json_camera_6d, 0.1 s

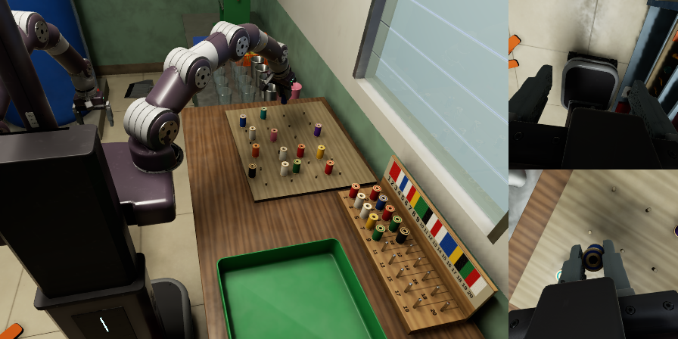R 120 -295 1379, 21 44 87, 81 43 -41, 25. L -592 -174 1327, -4 73 68, 98 -12 19, 94. Base. Camera 862, 5 -73 -68
{"right": {"position": [0.120, -0.295, 1.379], "rotation": [0.555, -0.787, 0.269, 0.806, 0.429, -0.409], "gripper": 0.025}, "left": {"position": [-0.592, -0.174, 1.327], "rotation": [-0.216, -0.673, 0.707, 0.975, -0.115, 0.188], "gripper": 0.094}, "base": [0.000, 0.000, 0.000]}

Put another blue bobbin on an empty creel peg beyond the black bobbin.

{"right": {"position": [0.120, -0.294, 1.377], "rotation": [0.555, -0.788, 0.267, 0.806, 0.430, -0.408], "gripper": 0.021}, "left": {"position": [-0.592, -0.173, 1.325], "rotation": [-0.216, -0.674, 0.706, 0.975, -0.115, 0.188], "gripper": 0.094}, "base": [-0.048, 0.001, -0.001]}
